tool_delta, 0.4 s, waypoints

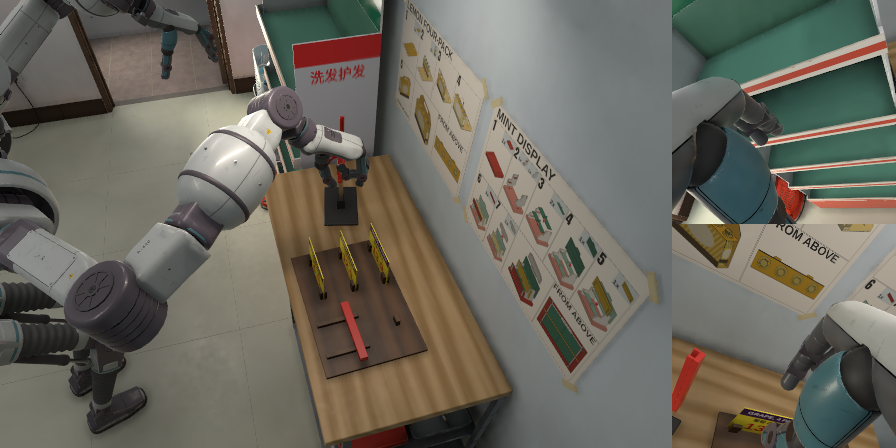R 20 756 808, 11 99 2, 99 -11 2, 23, tips 22 28 153, 22 89 155, 9 54 93. L -396 687 1195, 0 100 0, -77 0 -64, 119, tips 21 14 152, 30 -130 154, 6 -130 154. Base. Camera 1005, 0 74 67, 100 0 0

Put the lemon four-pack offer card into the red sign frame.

R417491620497500493499t500501500i500499500m500500500 L500500500 B500500500
